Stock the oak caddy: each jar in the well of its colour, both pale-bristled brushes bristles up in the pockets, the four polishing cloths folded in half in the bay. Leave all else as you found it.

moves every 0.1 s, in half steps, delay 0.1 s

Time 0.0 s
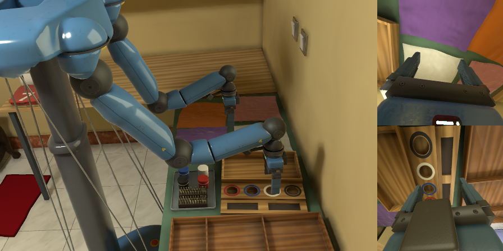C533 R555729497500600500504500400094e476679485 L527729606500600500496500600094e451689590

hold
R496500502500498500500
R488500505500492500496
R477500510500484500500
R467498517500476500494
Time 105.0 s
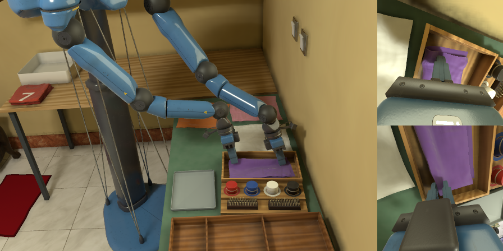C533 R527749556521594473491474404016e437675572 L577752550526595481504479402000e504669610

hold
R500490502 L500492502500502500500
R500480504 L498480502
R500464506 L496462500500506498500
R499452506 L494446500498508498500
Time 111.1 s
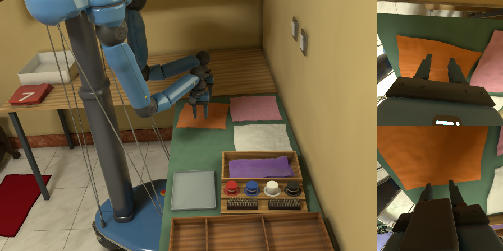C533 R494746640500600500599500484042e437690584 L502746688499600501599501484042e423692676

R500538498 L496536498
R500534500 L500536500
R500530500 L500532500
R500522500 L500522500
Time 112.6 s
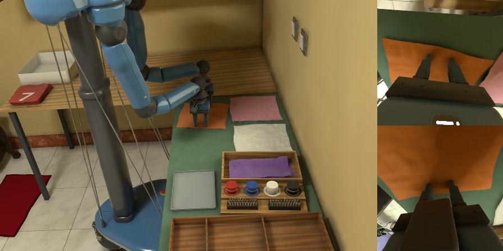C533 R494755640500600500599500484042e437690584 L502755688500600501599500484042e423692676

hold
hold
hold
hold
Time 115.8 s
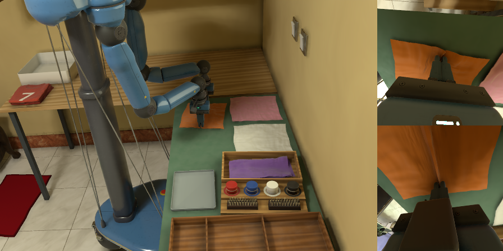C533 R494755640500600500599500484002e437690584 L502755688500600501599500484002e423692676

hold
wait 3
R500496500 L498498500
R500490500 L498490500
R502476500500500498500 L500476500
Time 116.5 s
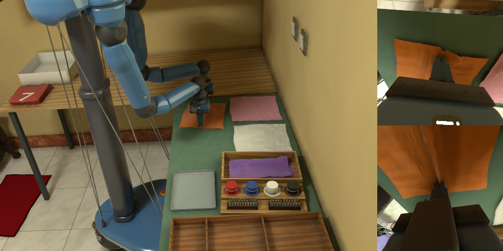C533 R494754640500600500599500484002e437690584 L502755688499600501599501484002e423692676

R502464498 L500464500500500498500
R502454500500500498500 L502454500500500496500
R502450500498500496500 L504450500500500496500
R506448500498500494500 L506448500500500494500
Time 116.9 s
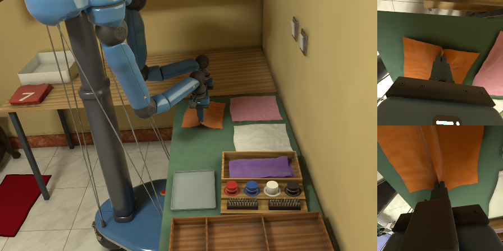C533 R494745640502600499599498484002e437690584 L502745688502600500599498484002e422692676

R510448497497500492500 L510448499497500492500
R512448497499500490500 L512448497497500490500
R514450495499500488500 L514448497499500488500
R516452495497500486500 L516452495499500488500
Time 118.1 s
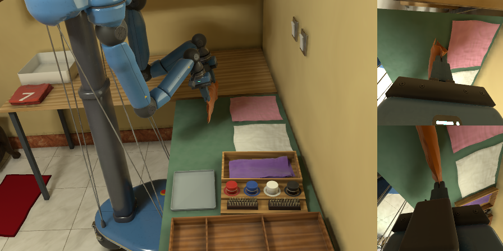C533 R505716635527596497594473481002e437690585 L515716683527596498594474480002e427693677

R510488495500502496500 L512488495
L506494498500500498500
hold
R500500500500500498500
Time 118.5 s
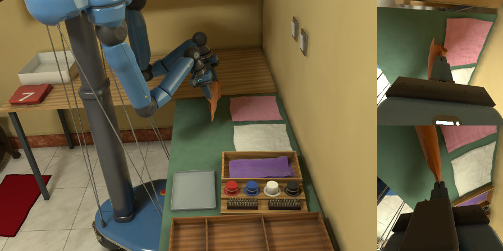C533 R507714635529596497594471480002e438690585 L517714682529596498594471480002e428693677

hold
hold
hold
hold
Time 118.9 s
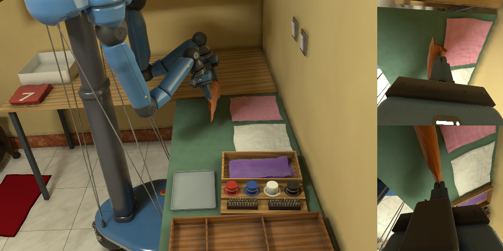C533 R507714635530595497593470480002e437690585 L517714682529596498594471480002e428693677

hold
hold
hold
hold
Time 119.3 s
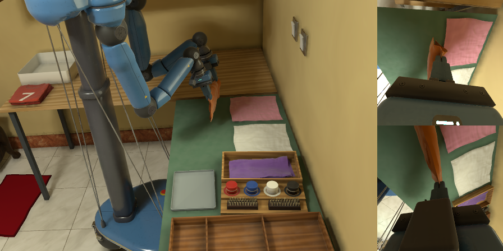C533 R507714635530595497593470480002e437690585 L517715682529596498594471480002e428693677

hold
B500500499
B500500492
B500500480
B500500467
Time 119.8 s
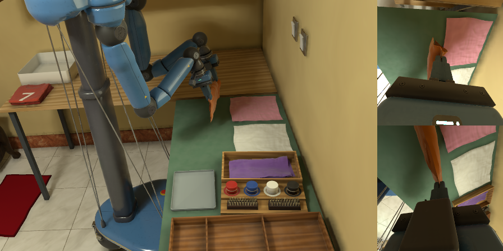C533 R507714633530595496593470478002e436690584 L518715680529596497593471479002e429693677

B500500456
B500500446
B500500438
R498500500 B500500432
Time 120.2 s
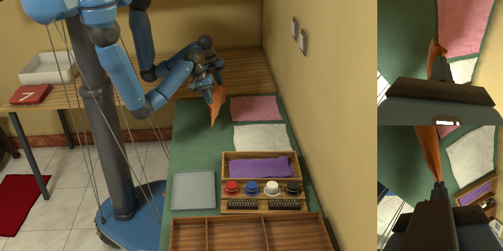C533 R507714619529595492589470465002e430690579 L525715664528596493589471466002e437693672

B500500427
B500500424
B500500424
B500500427
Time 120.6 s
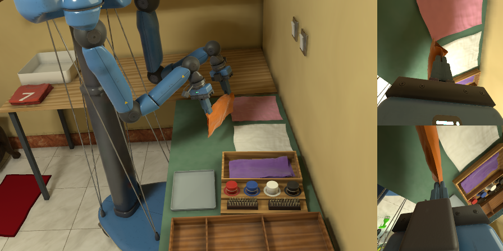C533 R503715596526595486579470446002e419690575 L530715636526596487580471447002e447693664

B500500430
B500500436
B500500444
B500500454
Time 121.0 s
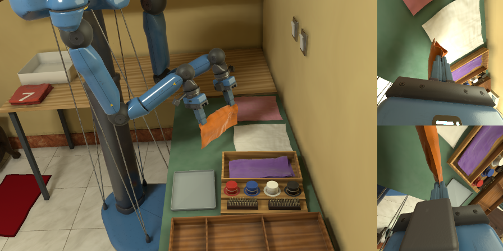C533 R495715577523595481566470431002e409690574 L530715610522596482567471431002e454693655

B500500464
B500500476
L500500502 B500500488
hold
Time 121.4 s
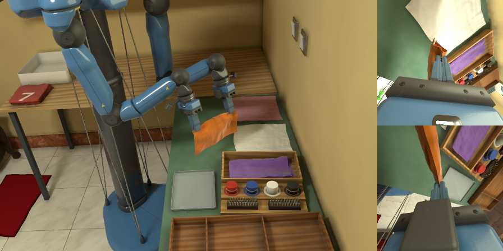C533 R490715568521595479559470425002e404690574 L528715598521596480560471425002e456693651

hold
hold
hold
hold
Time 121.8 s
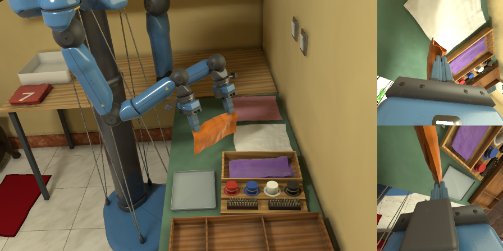C533 R490715568521595479559470425002e404690574 L528715598520596480560471425002e456693651

hold
hold
hold
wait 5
R502498500500502500500 L506498496500502500500
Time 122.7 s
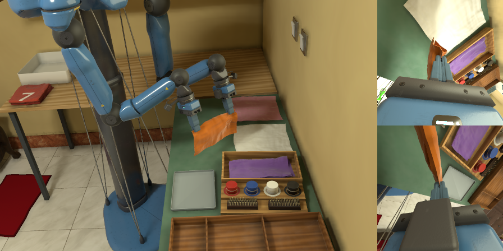C533 R490715568521595479559470425002e404690574 L528715598520596480560471425002e456693651

R506498498500504498500 L511498489500504498500
R511496493502510498500 L522496480502510498500
R517494491502514496500 L532494471502514496500
R523494488502516496500 L539494465502516496500
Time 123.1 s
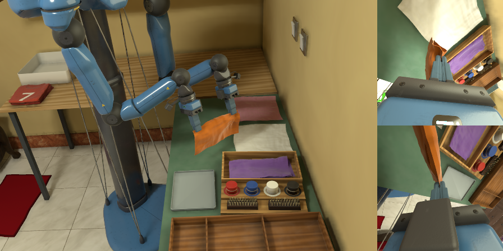C533 R492714567521595478553470421002e407690574 L532714594521596479554471421002e461692648

R527496486502518496500 L543496460501518494500
R527494486502518496500 L543494456501518494500
R527494486501518494500 L543494456501518494500
R527494486501518494500 L543496456501518494500
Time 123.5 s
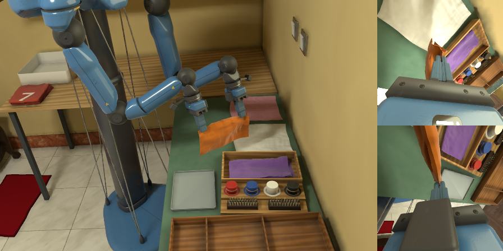C533 R499713564522595476540469413002e412688573 L543713584521595477540470413002e471691641

R527496486501518494500 L540496455501518494500
R529496484501518494500 L540496455501518494500
R529498484502518496500 L540496455501516494500
R529498484500518496500 L538498455500516496500
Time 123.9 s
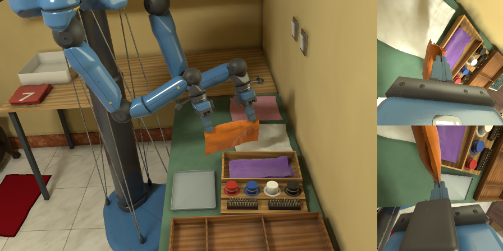C533 R506712560522594474526469409002e418686573 L552712573522595476527470408002e480688633

R531498483500516494500 L538498455500518496500
R533498485501518494500 L542498452500518494500
R535498487501520494500 L544498450499518492500
R539500487500520494500 L544500452500520494500
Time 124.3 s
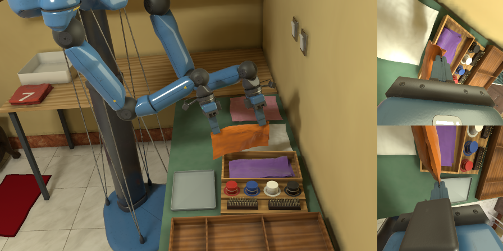C533 R512712557522593472514469406002e424683572 L560712564522594473515470406002e488684626

R541500487500520494500 L544500452500520494500
R541500485500520494500 L544500450500520494500
R539500485500518496500 L542498450498518494500
R535500481498516496500 L536498451498516494500
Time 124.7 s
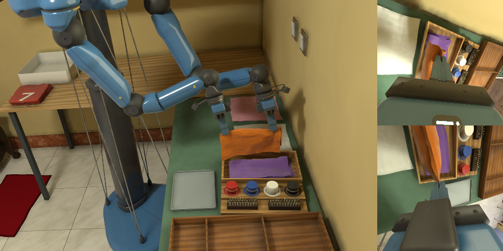C533 R521712554521593469499468405002e432679572 L570712553521593470500469405002e497678619

R528500476498514496500 L528500452498514494500
R519502468500510496500 L520502452498510496500
R513502463500506498500 L514502451
R502508454498502500500 L504506448498502498500
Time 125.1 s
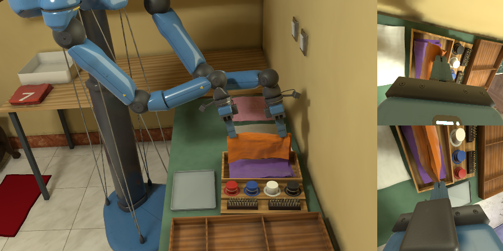C533 R526713547520592466490467406002e436676570 L575713542520592467492468406002e502671613

R496516446496500500500 L497514444
R491522443 L493522442498500498500
R491526443 L493524442
R492526447 L494522448
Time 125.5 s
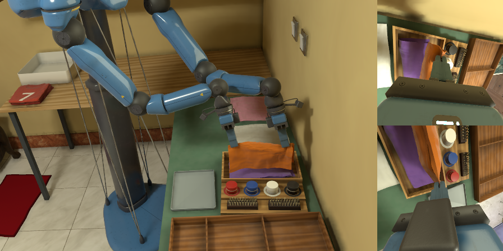C533 R526717535520591465490466407002e435676566 L574718530521592466491467406002e504666605

R492522454 L494518456498500500500
R494514470 L496514470
R497508484 L499508484
R498504494 L500502494
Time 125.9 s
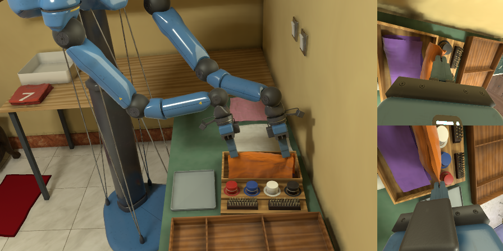C533 R525721528520591465490466407002e435677563 L573721523521592465491466406002e505661601

hold
L500500500
hold
hold
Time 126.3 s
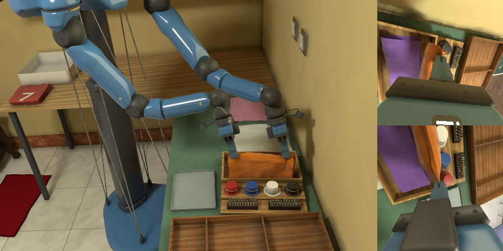C533 R525721528520591464490466407002e435677563 L573721522521591465491466406002e505661600

hold
hold
hold
hold
R498502502 L500502502
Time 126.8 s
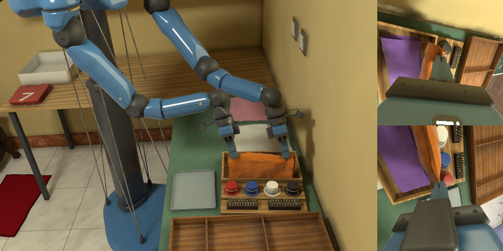C533 R525721528520591464490466407002e435677563 L573721522521591465491466406002e505661600

R498506504 L500506504
R499510508 L503510508
R501514512 L503514514
R501518518 L501518518
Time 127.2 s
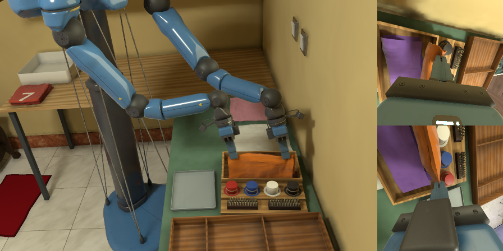C533 R525723529520591464490466407002e434677563 L573723524520592465491466406002e505662602

R502518522 L502520520
R502518522 L504518522
R502516522 L504516524
R500516524 L502516524
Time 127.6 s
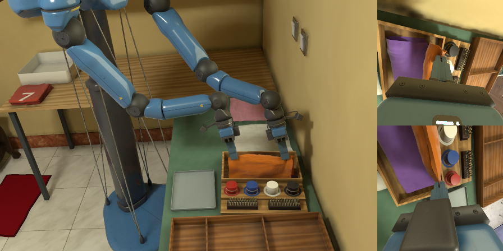C533 R525728534520591464490466407002e434677565 L574727529521591465491466406002e504665605

R500518524 L502518524
R502518524 L502518524
R502516524 L504516524
R502516524 L504518522
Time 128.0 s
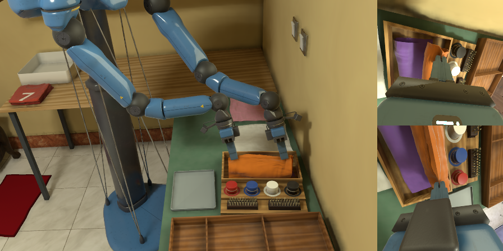C533 R526731539520591464490466407002e434677567 L574732534521591465491466406002e503668608

R502518524 L502518522502500498500
R502518522502500500500 L502518522
R500516522 L504518522502500500500
R500518524502500500500 L504518524
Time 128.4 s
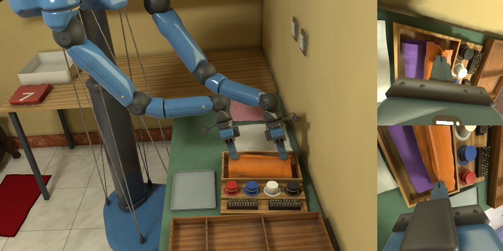C533 R526736544520591465491466406002e435677569 L574736539521592466491468406002e503670611

R502518522504500500500 L502518522502500500500
R502518522 L502518520504500498500
R500520522502500500500 L502520522
R500522520504500500500 L502522522504500500500
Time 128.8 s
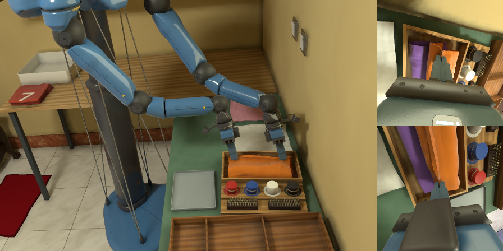C533 R527741549521592467491468406002e435677570 L575741544521593469491470405002e502672613

R502520520 L504520520
R502520520504502500500 L503520518504500500500
R501520518504500500500 L502522520504500498500
R499520516504500500500 L503518516504500498500
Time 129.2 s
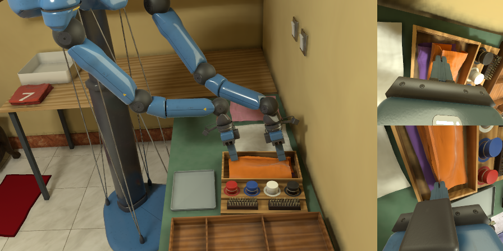C533 R527745553521593470490471405002e436676571 L575745548521593471491472404002e502672614

R499516514504500500500 L501516514504500500500
R501510510504500500500 L501510508
R500508506 L500506504502500498500
L502502502
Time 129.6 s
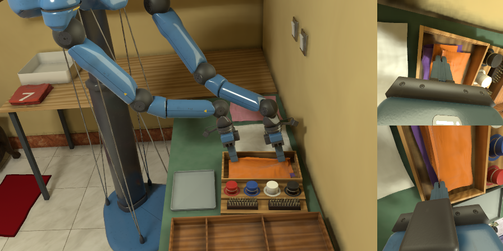C533 R528748555521594472490473404002e437675572 L576748550522594473491474404002e502672614

L500502502
R498498500
hold
hold
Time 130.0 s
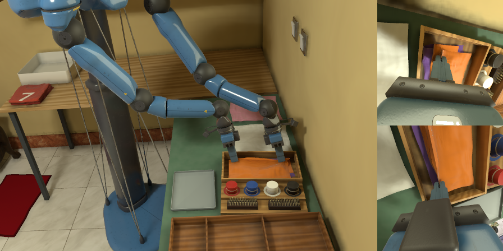C533 R527748555521594472490473404002e437675572 L576748550522594473491474404002e502672615

hold
R500494498 L500492496
R500486494 L499484492
R497474486498500500500 L499474486498500500500
R496464480496500500500 L499466482496500500500
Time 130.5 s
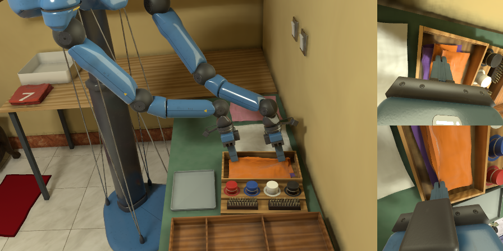C533 R527746554521594472490473404002e436676571 L575746549522594473491474404002e502672614

R496460478496500500500 L498460478496502500500
R496460476496500500500 L498458476496502500500
R496460474496502500500 L498458474496500500500
R496460474496502500500 L498460474496500500500
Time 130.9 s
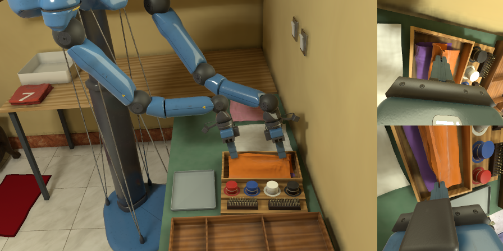C533 R527737549521593469490470405002e435677570 L575737544521593470490471405002e502672613

R496460474496500500500 L498462474496500500500
R496460474 L498462472496500500500
R496460472496500502500 L498462472
R496460470 L498462472498500500500
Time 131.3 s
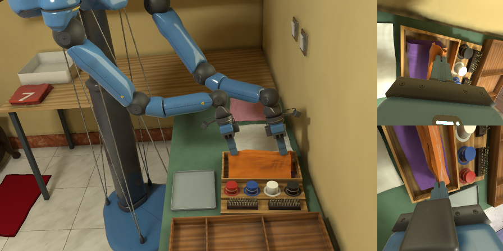C533 R526728544521592467490468406002e434677568 L574729538521592467491469405002e502670610

R498458470498500500500 L500464470496500500500
R498458470498502500500 L498468470
R495470468496502500500 L497476466498500498500
R495486464496500500500 L497488462496500498500
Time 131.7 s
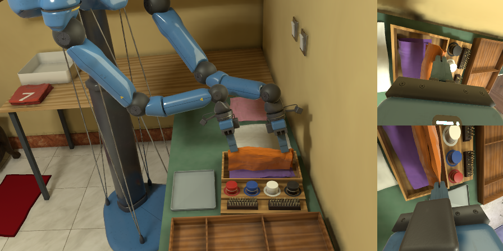C533 R526720537520591465490466406002e435677566 L574721532520592466491467406002e504666606

R495498460 L497502460
R495504460498500500500 L497508460498500500500
R495508468 L497510468
R496508480498500500500 L498508480
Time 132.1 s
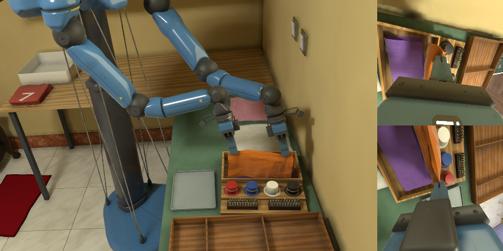C533 R525719528520591463491464407002e435677563 L573722523520591464491465407002e505661601

R497504492 L499504492498500498500
hold
hold
R498500500
